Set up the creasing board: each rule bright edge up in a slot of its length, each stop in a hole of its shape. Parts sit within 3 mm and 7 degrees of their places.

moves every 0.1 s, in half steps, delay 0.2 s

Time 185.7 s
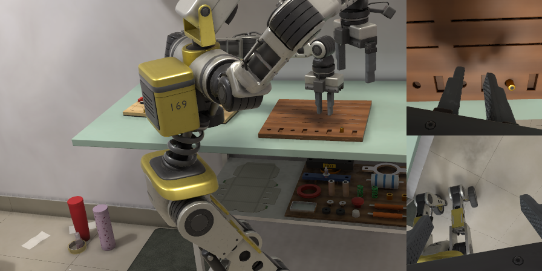C525 R575629590500600500536500407110e534577531 L575694679499600500582501443026e523646724

L520516473
L508510488
hold
hold
hold
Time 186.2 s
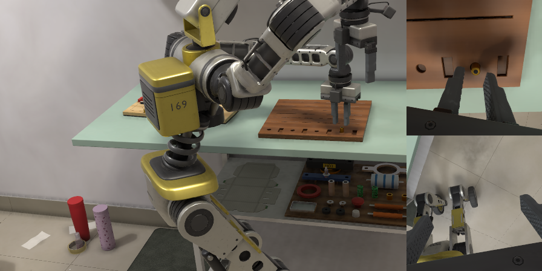C525 R575629590500600500536500407110e534577531 L581697670500600500582500443026e527647716

L502508501
L504518501
L502522501
L499520502
L500514500
L502510501500500500475
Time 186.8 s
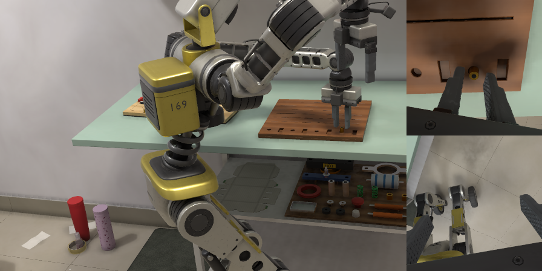C525 R575629590500600500536500407110e534577531 L582701670500600500582500443026e527649716

hold
hold
hold
L500498500
L500492500e501492504
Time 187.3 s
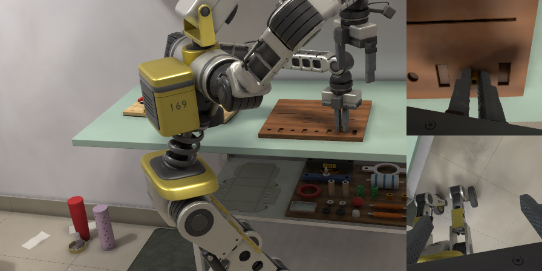C525 R575629590500600500536500407110e534577531 L582702670500600500582500443011e526650716

L500482500e503486505
L500474500e503484505
L497472501
L490472511
L479474525
